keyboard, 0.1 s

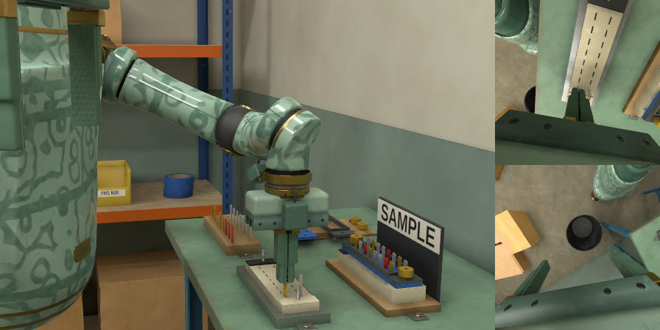R -130 47 418, 0 100 0, 14 0 99, 110. L 57 322 875, 0 100 0, 96 1 26, 1. Base. Camera 384, 0 18 98, 100 -1 0

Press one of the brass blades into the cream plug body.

L> f6
